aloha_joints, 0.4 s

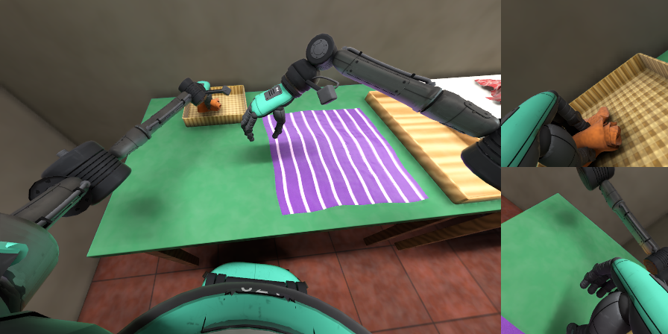R joints 85 32 -77 89 108 -70 -50, 483 4 141, -1 3 -100, -19 98 3, 52, tips 15 14 125, 21 80 125, 4 80 126, -12 81 122, -28 83 109. L joints 63 26 -52 58 12 -45 51, 763 244 46, 34 6 -94, -92 -19 -35, 9, tips 10 -26 124, 21 -49 125, 3 -50 127, -12 -49 122, -28 -49 109. Torso joints 234. Base. Head 5 47. Camera 136 7 475, 57 6 -82, 9 -100 -1
[1.101, 0.447, -0.900, 1.014, 0.215, -0.786, 0.886, 0.09, 0.010, -0.026, 0.124, 0.021, -0.049, 0.125, 0.003, -0.050, 0.127, -0.012, -0.049, 0.122, -0.028, -0.049, 0.109, 1.490, 0.558, -1.336, 1.547, 1.890, -1.224, -0.870, 0.54, 0.015, 0.014, 0.125, 0.021, 0.080, 0.125, 0.004, 0.080, 0.126, -0.012, 0.081, 0.122, -0.028, 0.083, 0.109, 0.234, 0.000, 0.000, 0.000, 0.086, 0.820]

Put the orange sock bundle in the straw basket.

[1.111, 0.437, -0.900, 0.992, 0.274, -0.815, 0.836, 0.31, 0.015, -0.016, 0.125, 0.021, -0.078, 0.125, 0.003, -0.076, 0.125, -0.013, -0.080, 0.123, -0.028, -0.081, 0.109, 1.490, 0.558, -1.336, 1.546, 1.890, -1.224, -0.871, 0.54, 0.015, 0.014, 0.125, 0.021, 0.080, 0.125, 0.004, 0.080, 0.126, -0.012, 0.081, 0.122, -0.028, 0.083, 0.109, 0.234, 0.000, 0.000, 0.000, 0.089, 0.818]
